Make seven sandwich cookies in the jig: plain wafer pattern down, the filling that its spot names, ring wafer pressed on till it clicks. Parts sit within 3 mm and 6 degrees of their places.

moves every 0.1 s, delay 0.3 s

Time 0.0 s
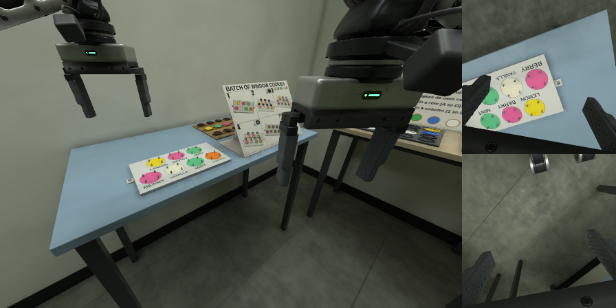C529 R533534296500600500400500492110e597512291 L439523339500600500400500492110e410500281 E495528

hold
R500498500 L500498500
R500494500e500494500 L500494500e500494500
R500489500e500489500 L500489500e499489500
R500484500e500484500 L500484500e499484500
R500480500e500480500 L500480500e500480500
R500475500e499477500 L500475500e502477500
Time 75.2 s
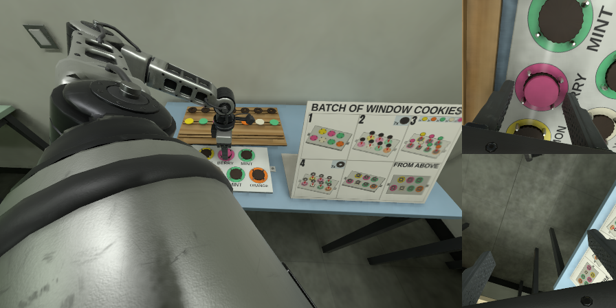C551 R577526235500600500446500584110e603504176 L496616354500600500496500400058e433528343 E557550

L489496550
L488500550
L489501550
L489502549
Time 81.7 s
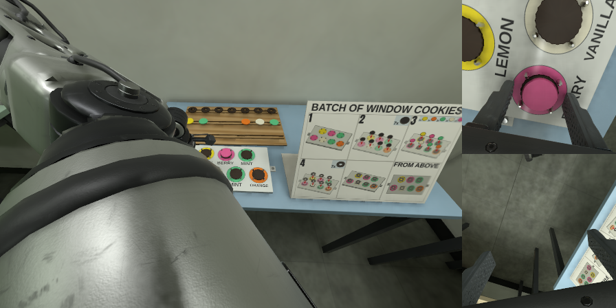C551 R577526235500600500446500584110e603504176 L465619331500600500496500400058e415513324 E557550

L530491540
L532497542
L533500542
L533500542
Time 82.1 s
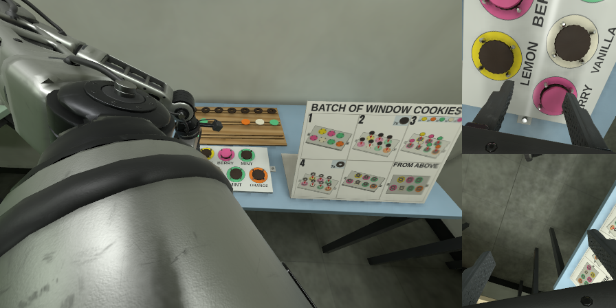C551 R577526235500600500446500584110e603504176 L472611340500600500496500400058e415514325 E557550

L532500542
L532500542
L532500542
L532500542
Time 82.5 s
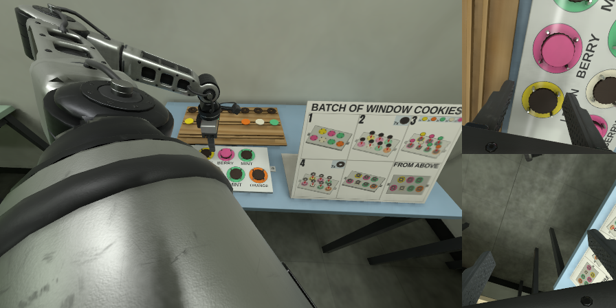C551 R577526235500600500446500584110e603504176 L486610359500600499496499400058e425523337 E557550

L532500542
L532500542
L531501542e544512513
L529504539
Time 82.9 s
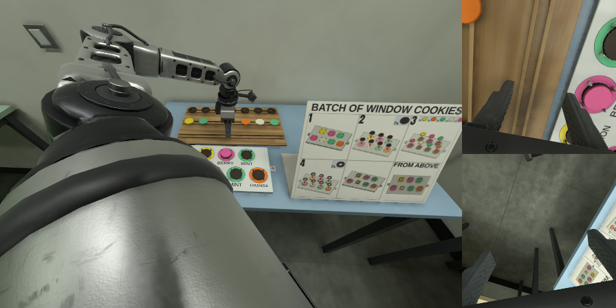C551 R577526235500600500446500584110e603504176 L500610377500600499496499400058e440531346 E557550

L523507531
L514510520
L506506511
hold
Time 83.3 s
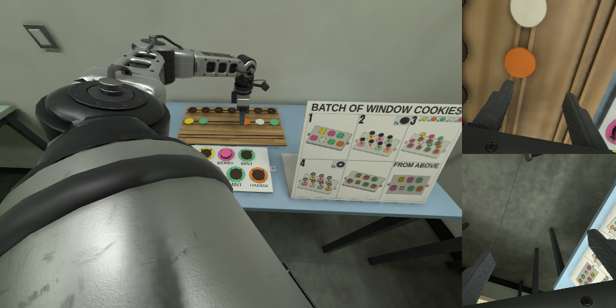C551 R577526235500600500446500584110e603504176 L514611395500600499496499400058e459537352 E557550

hold
hold
L500507501
L500513501
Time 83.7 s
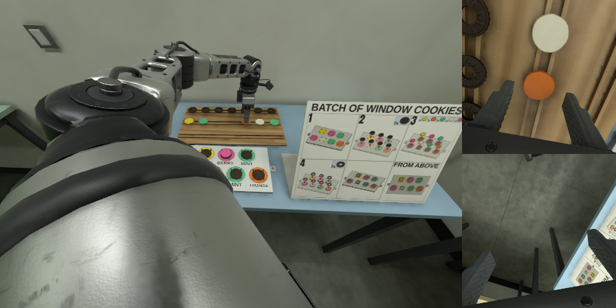C551 R577526235500600500446500584110e603504176 L518613400500600500496500400058e467540352 E557550

L500514500
L500511500
L500506500
L500503500
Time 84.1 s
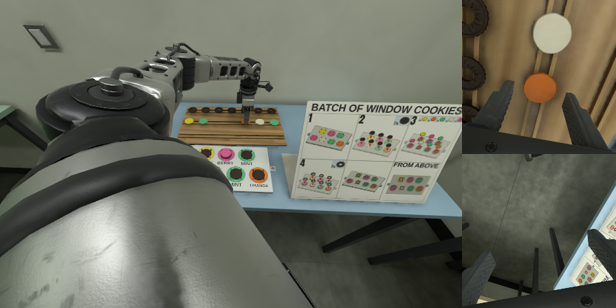C551 R577526235500600500446500584110e603504176 L518616401500600500496500400058e468541352 E557550

L500502500
hold
hold
L500500500500500500479
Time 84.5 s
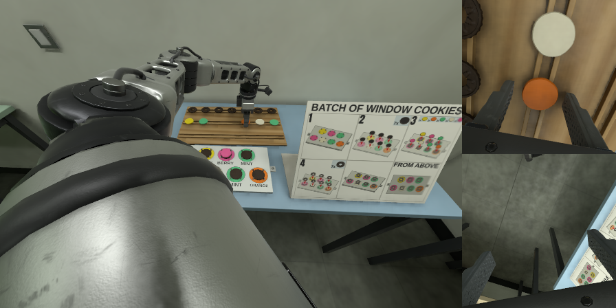C551 R577526235500600500446500584110e603504176 L518619401500600500496500400058e469542352 E557550

hold
hold
hold
hold
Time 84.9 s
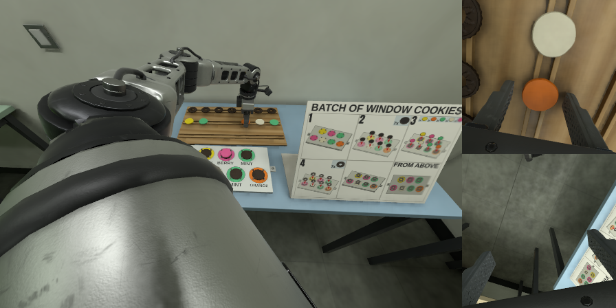C551 R577526235500600500446500584110e603504176 L518619401500600500496500400053e469543352 E557550

hold
L500493498
L500486496500502500500
L501482490500508500500
L502483481500515500500
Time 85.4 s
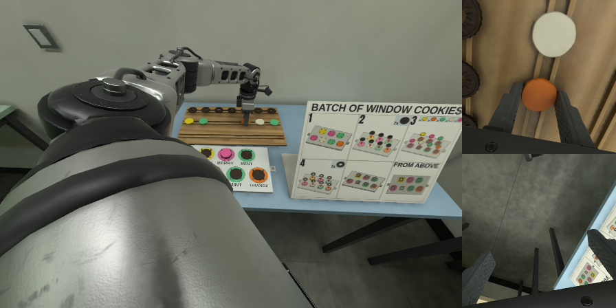C551 R577526235500600500446500584110e603504176 L518619400500600500496500400039e469543352 E557550

L502486474500518500500
L502491469500518500500
L503495467499518500500
L503499466499519500500
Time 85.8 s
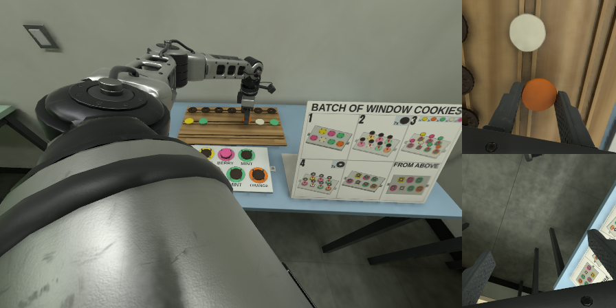C551 R577526235500600500446500584110e603504176 L519612394500600500480500402039e464539352 E557550

L503500466499519500500
L503500465500518500500
L504500466500518500500
L504500466499519500500
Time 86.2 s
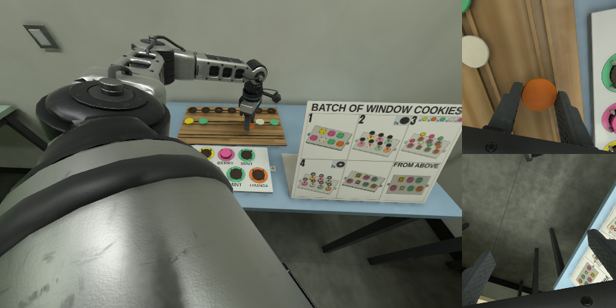C551 R577526235500600500446500584110e603504176 L520610380500600500453500412039e457537351 E557550

L503500466499519501500
L503500466500518501500
L503500466500518500500
L503500466499518500500
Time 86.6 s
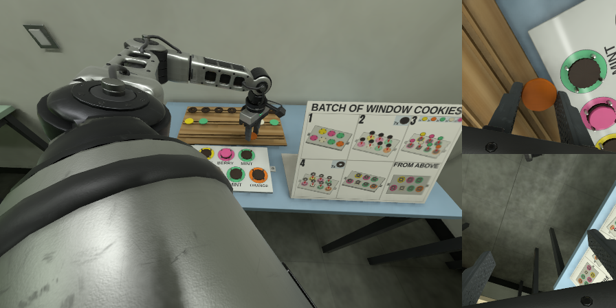C551 R577526235500600500446500584110e603504176 L521610364500600500430500428039e453536351 E557550

L503501466499519500500
L504501466500519500500e506499502
L504502466500518500500
L504503467500518500500
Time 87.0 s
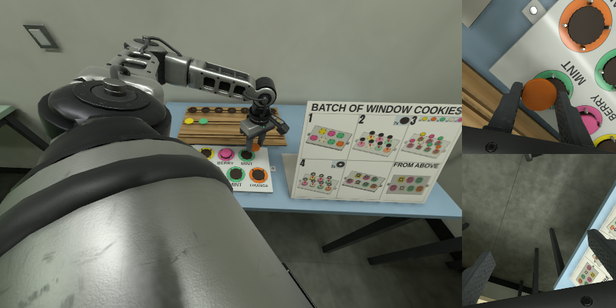C551 R577526235500600500446500584110e603504176 L523610349500600500413500451039e453537351 E557550

L502506470499518500500
L502508475499518500500
L502510483499519500500
L501511491500517500500
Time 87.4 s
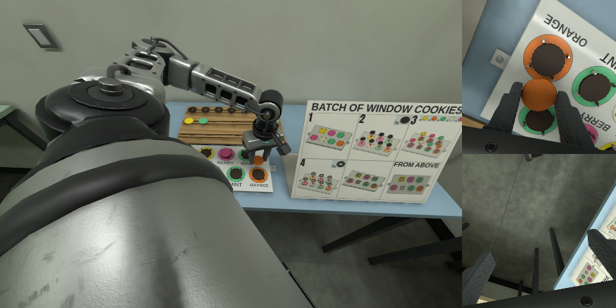C551 R577526235500600500446500584110e603504176 L524611335500600501403500477039e456537351 E557550

L500507497500510500500
hold
L500500500500501500500
hold
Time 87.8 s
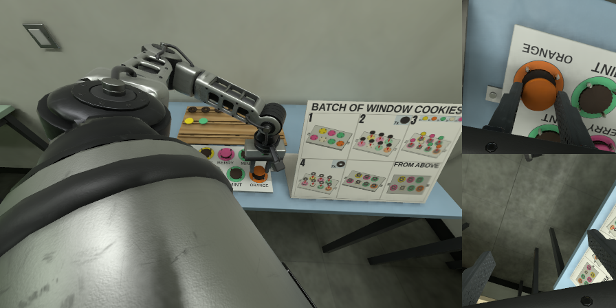C551 R577526235500600500446500584110e603504176 L525615328500600500400500503039e459539352 E557550

hold
L501504500
L501508500
L500508500
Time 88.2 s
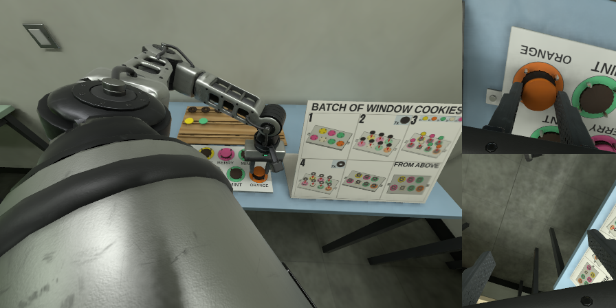C551 R577526235500600500446500584110e603504176 L525615328500600500400500505039e460540352 E557550

L500506500
L500504500
L501503500
hold
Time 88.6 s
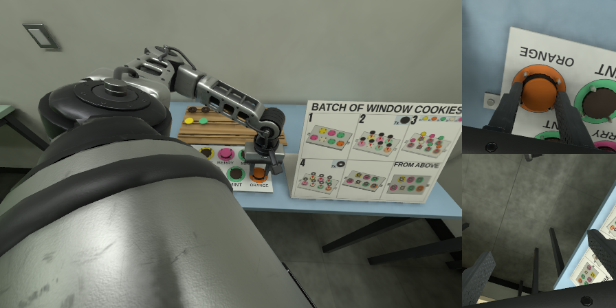C551 R577526235500600500446500584110e603504176 L525618328500600500400500505039e460541351 E557550

hold
hold
L500500500500500500519
hold
hold
